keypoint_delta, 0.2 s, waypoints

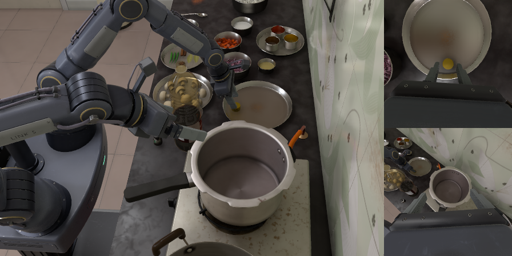R -65 628 564, 64 69 33, 60 -18 -78, 110. L 72 1012 1005, 32 95 2, -15 7 -99, 43. Camera 1062, -5 75 66, 100 7 0

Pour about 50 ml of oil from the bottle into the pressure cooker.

R500500500 L485482513495493439526499515
